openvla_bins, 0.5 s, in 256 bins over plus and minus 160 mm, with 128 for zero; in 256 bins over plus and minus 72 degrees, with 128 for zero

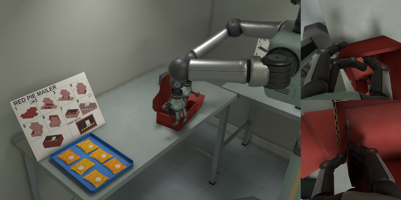R 189 30 1936, -10 82 57, -55 43 -72, 0, tips 0 -12 143, 23 0 143, 0 3 145, -23 4 147. L 130 107 1733, -2 85 53, -63 -42 66, 0, tips 0 34 146, 23 -16 147, 0 22 101, -23 -32 147. Base. Camera 1051, 2 -85 -52

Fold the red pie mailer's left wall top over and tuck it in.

128 128 128 128 128 128 0 128 128 128 128 128 128 128 128 128 128 128 128 123 131 130 131 136 131 1 128 128 128 128 128 128 128 128 128 128 128 128 128 128 128
